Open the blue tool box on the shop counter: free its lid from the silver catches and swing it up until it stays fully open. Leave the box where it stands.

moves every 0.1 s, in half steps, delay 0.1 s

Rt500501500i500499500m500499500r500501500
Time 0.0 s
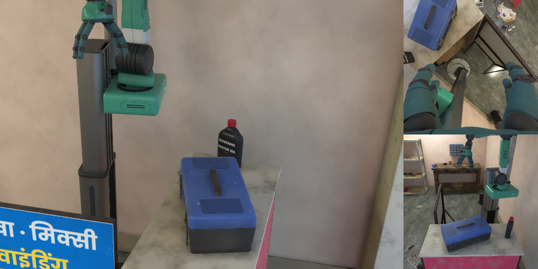C525 R428607620509597479420495441126t518426647i518574647m482574647r482426647e442538706

R508510494500496500500t500505500i500495500m500495500r500505500
R521526486499488501500
R537548477497478503500t500504500i500496500m500496500r500504500
R550564470496470504500t500503501i500495502m500495502r500505502
R557574465494466503500t500510502i500484503m500484503r500516503
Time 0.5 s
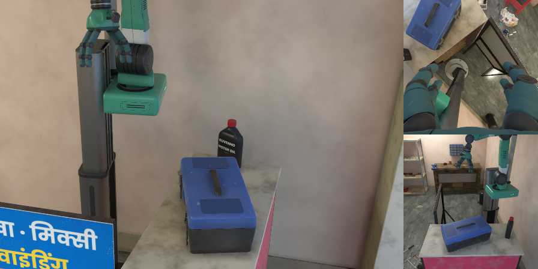C525 R435615616510597479429492430119t518432647i518567647m482567647r482433647e441538702

R558574464494464503500t500502501i500496501m500496501r500504501
R558576464496464502500t500506501i500490501m500490501r500510501
R557576465497464503500t500495498i500509497m500509497r500491497
R558574464494466503500
R559574465494466503500
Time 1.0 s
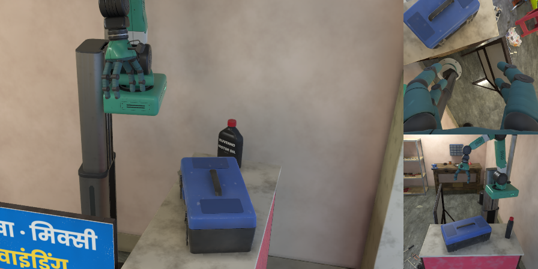C525 R450635606514597479455488412113t518434647i518564648m482564648r482436648e442540687

R558574464494464503500
R558576464494464503500
R558576464494464503500
R557574465494464503500
R557572465494466503500
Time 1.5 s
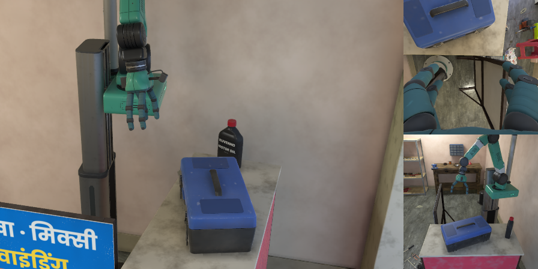C525 R464653598517597480483483403119t518433646i518567646m482567646r482433646e445544671

R558574464496466504500
R558574464497466503500
R557572465496466502500
R547560470496472502500
R536546479496478502500
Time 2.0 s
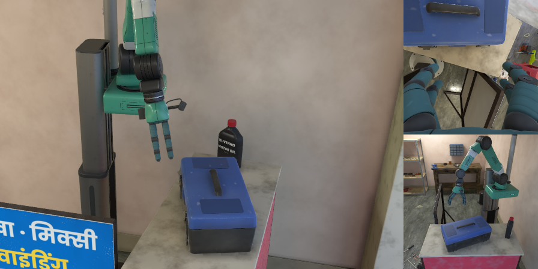C525 R480674588520597483516480403119t518433646i518567646m482567646r482433646e455557649

R522528488497486500500
hold
hold
hold
hold
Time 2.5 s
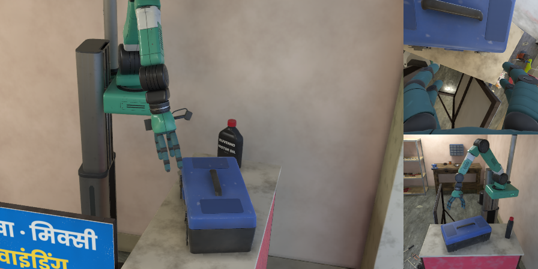C525 R482677587521596483522478405119t518433646i518567646m482567646r482433646e457560646

R500502500
R500510500e500510500
R500526500e500526500
R500542500e500540500
R500552500e501548496
R500554500e501548496
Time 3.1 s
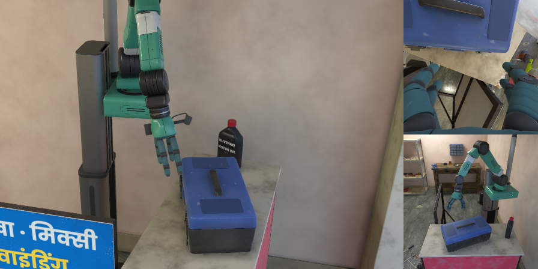C525 R482684586521596483522478405119t518433646i518567646m482567646r482433646e457567645

R500550500e501546499
R500544500e501544501
R500542500e501544501
R500540500e500542503
R500536500e499540504
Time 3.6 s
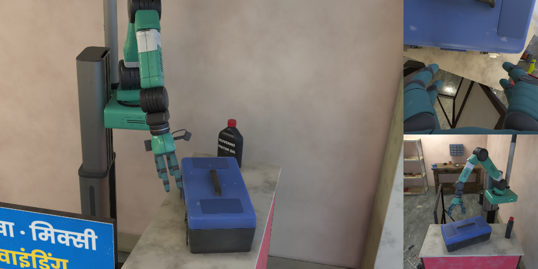C525 R482695587521596483522478405119t518433646i518567646m482567646r482433646e457577645

R500524500e499530507
hold
hold
hold
hold
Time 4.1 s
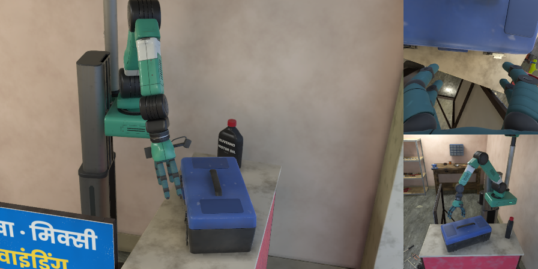C525 R483700586521596483522478405119t518433646i518567646m482567646r482433646e457583646

hold
R510514495
R518526489499500501500
R518536489
R514538494497500500500
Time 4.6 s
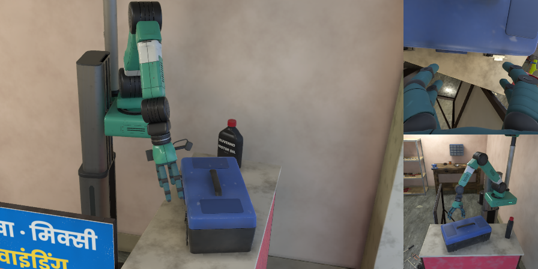C525 R485704585520596482522478405119t518433646i518567646m482567646r482433646e459586643

R507534498
R503528500
R500524500
R500522500
R499520501i500498501
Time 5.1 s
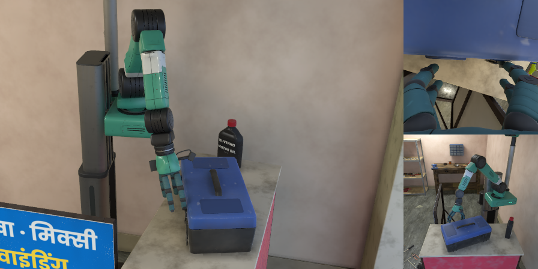C525 R486711585521596480522476405121t518433646i518570645m482567646r482433646e461589640

R497516500
R493514499i500495503
R489514498i500493503
R487512496
R489508498i500492503
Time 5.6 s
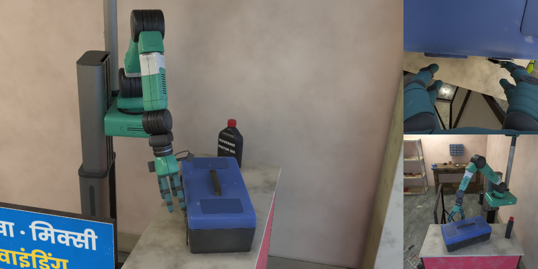C525 R484712585521595479522474406123t518432646i518571645m482567646r482433646e460590639

R486512498i500492503
R480520498
R479528499i500492503
R483532501
R490534502
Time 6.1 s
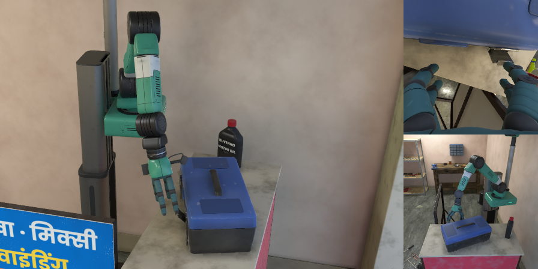C525 R480715584521596480521475405120t518432646i518568647m482567646r482433646e457592636

R495530506
R498500523501502499500
R502464542503506494500i500495501
R501436555501508493500i500498500
R501430558502508491500i500504498
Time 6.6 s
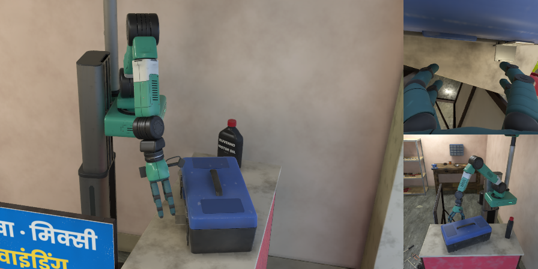C525 R479714589522595480517476404113t518433646i518562649m482567646r482433646e456587641

R502428559502508491500i500505498
R502430559502510491500i500505498
R505442551502510491500
R504460539502508491500
R504480520
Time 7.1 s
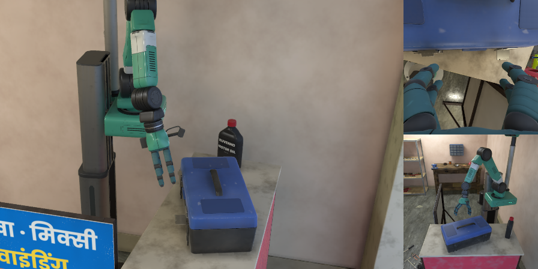C525 R480696603528594479507477403118t518433646i518567646m482567646r482433646e453574658

R502494507501502499500
hold
hold
hold
R511510502
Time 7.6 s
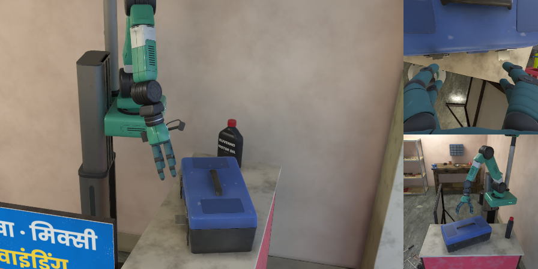C525 R480695605529594480505477403119t518433646i518567646m482567646r482433646e452573659

R521520503
R524530503
R517534502
R510530501
R504526501
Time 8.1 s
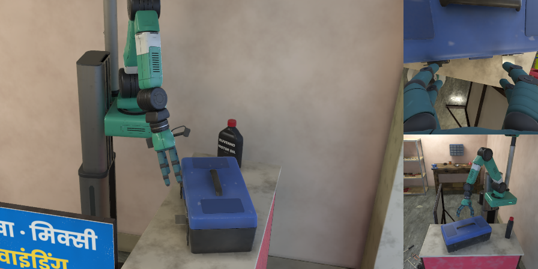C525 R484701606529594480505477403119t518433646i518567646m482567646r482433646e456576656

R501518501
R500520500
R505518494
R507510493t501497500
R502504491t500498501
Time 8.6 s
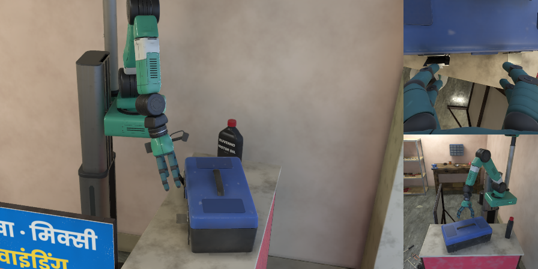C525 R484705607530594483506480402120t518432646i518567646m482567646r482433646e456579652

R493496493
R488496495
R490498496t500501500
R486506498t500501500
R480514498
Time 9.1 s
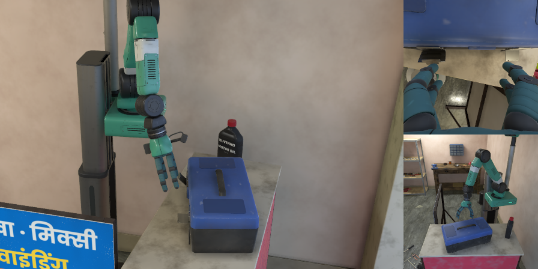C525 R482705606529594480506477403120t518432647i518567646m482567646r482433646e456579651

R479522497
R484526496
R490528499
R494526500501500499500
R497510506510506495500
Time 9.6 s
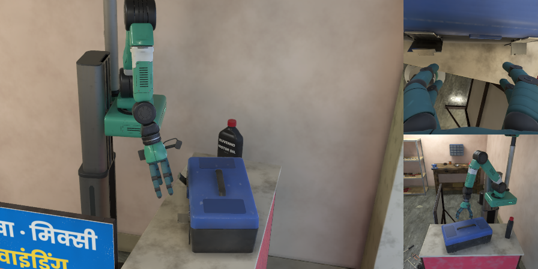C525 R478712605529594480505478403119t518432647i518567646m482567646r482433646e454583645

R496494513519514491500
R495482514524520489500
R495476512529522489500
R498474509532522489500
R497474506532522489500
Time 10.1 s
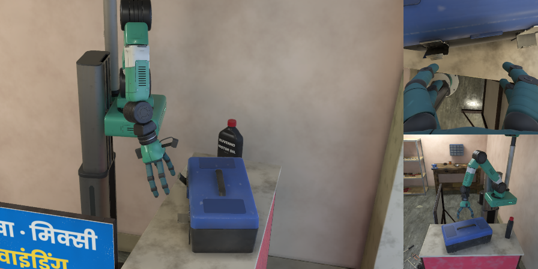C525 R477708608536593495488500401119t518432647i518567646m482567646r482433646e450582646

R500474503532522492500
R506474500534522493500
R511480500534520493500
R515486498534520493500
R521494498534520493500
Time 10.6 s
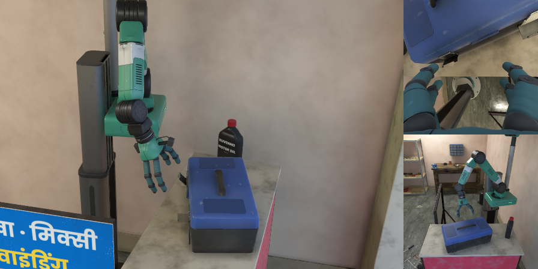C525 R479702609543589515471530409119t518432647i518567646m482567646r482433646e448584643

R530500497532522494500
R538512500534520496500
R544520502532520497500
R543524504528516499500
R534524504520512499500
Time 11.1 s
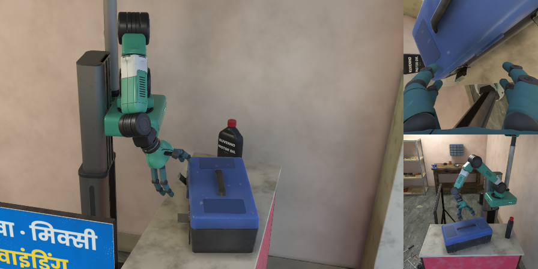C525 R489705610550581532457555428119t518432647i518567646m482567646r482433646e452593634

R520514502511506500500
R507506501
hold
hold
hold
R516500506499508499500
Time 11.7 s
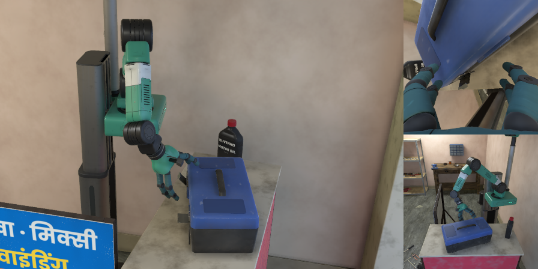C525 R491707610551579535456558432119t518432647i518567646m482567646r482433646e453595632

R532500513499514499500
R534500513
R530500506500504500500
R524498500
R521496501
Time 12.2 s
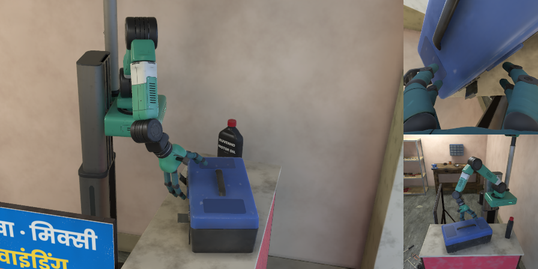C525 R499707612553579531451558435119t518432647i518567646m482567646r482433646e457594634

R513492501
R506486500
R503472500
R503460500497500500500i500498501
R506448503492502503500i500496502
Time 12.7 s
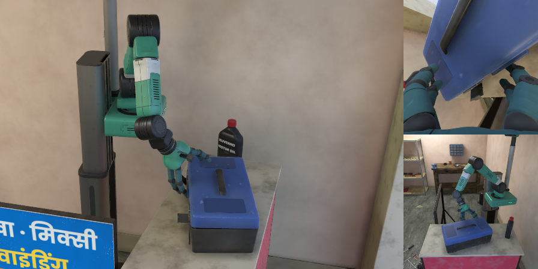C525 R501703613553579531451558435123t518432647i518571645m482567646r482433646e458592636

R512440505487504505500i500495502
R521436506485506505500i500494502
R529432507482506505500
R536432508478506507500i500493502
R546432509475508507500
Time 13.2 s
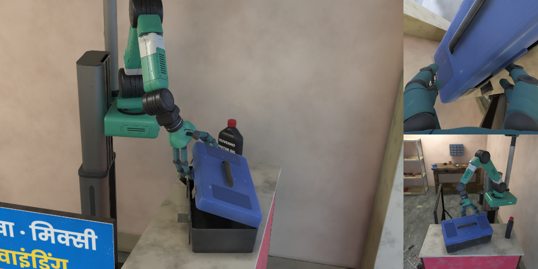C525 R507686614551585516445546430121t518432647i518570646m482567646r482433646e459578654

R554438512475508507500i500493501
R558444510476508508500
R567450510476506508500i500493501
R573456510476506508500
R577462508480506506500i500494502
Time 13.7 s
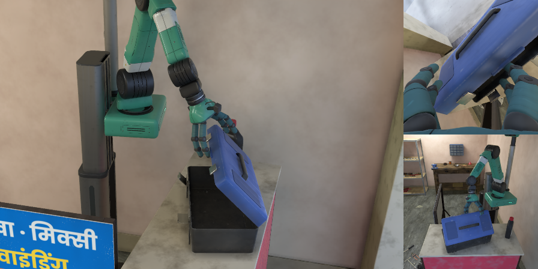C525 R522672615545589494437526427119t518432647i518567646m482567646r482433646e463570671

R578468507482506505500
R577478505485504508500
R571484506485504511500i500497501
R567490504486506512500
R560494503486506512500i500501500
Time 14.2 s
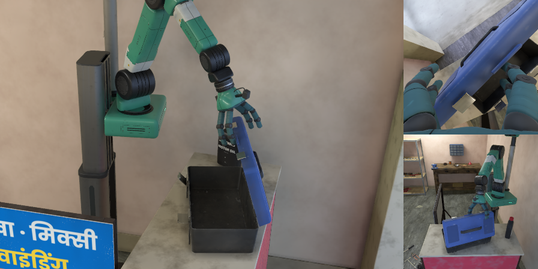C525 R539666616538591481433512427115t518432647i518563648m482567646r482433646e470570675

R554498503486506512500i500504499
R550502502486506512500
R545504501486506512500
R541506500488506513500
R538506500489506512500r500502501
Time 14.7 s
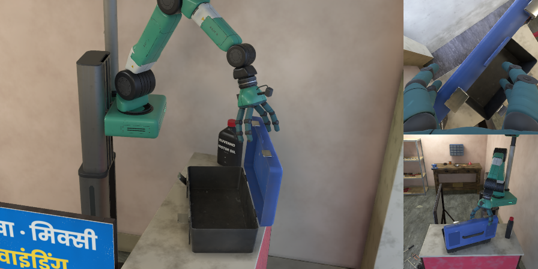C525 R552666617526591468429496430118t518432647i518567647m482567646r482431646e480574677

R538508500491504510500
R535510500492502509500r500505502
R534510499493502507500
R528508499495502506500r500506503
R521506501496502504500r500505502
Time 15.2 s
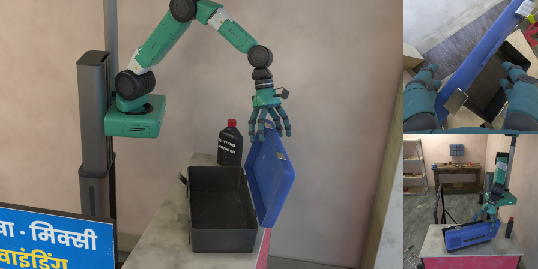C525 R562668617516590460427484433119t518432647i518567647m482567646r482433647e492581676

R513502501r500501500
Rr500499499
Rr500498499
hold
hold
R503488500t500494500i500507500m500507500r500493500
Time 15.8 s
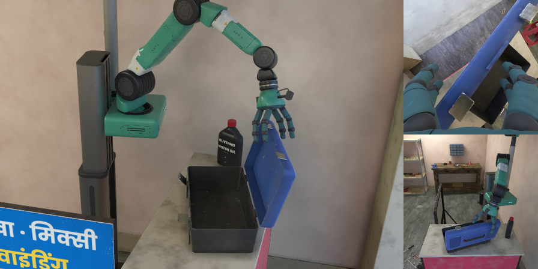C525 R564668617515590459427482434118t518432647i518567647m482567646r482433647e494582676

R504472501
R505450507r500495500
R498436514
R483432525
R465438533
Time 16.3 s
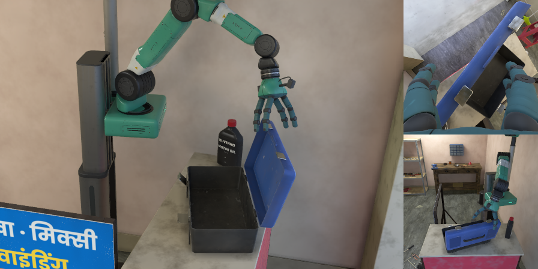C525 R564657619516590459427483434126t518426647i518574647m482574646r482426647e492579678

R448448542
R440458545
R435468547
R437476545
R448484539
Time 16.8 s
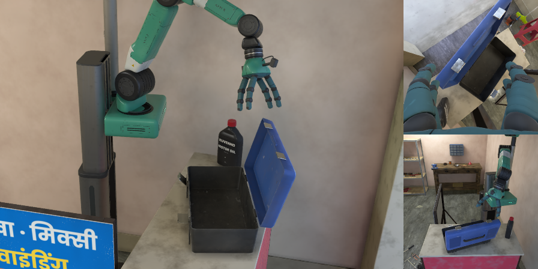C525 R548645631516590459427483434126t518426647i518574647m482574646r482426647e473568690

R461490527
R479496514
R493498505
hold
hold
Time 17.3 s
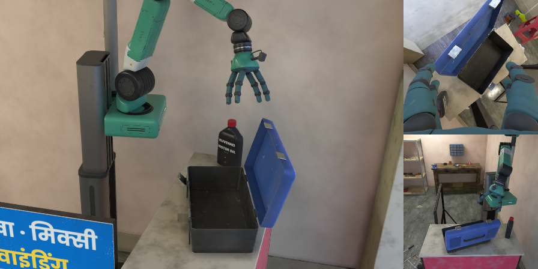C525 R543644635516590459427483434126t518426647i518574647m482574646r482426647e468566693

hold
hold
hold
hold
hold
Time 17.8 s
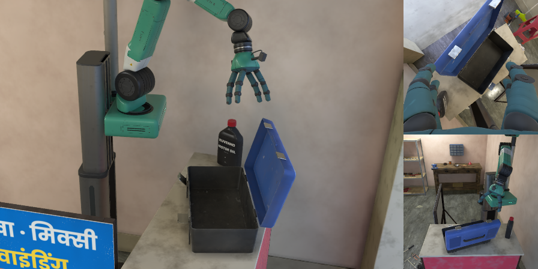C525 R543644635515590459427483434126t518426647i518574647m482574646r482426647e468566693

hold
hold
hold
hold
hold
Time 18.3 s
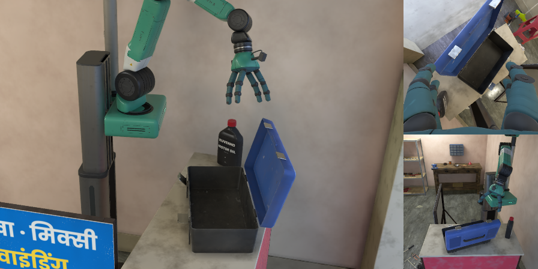C525 R543644635515590459427483434126t518426647i518574647m482574646r482426647e468566693

done
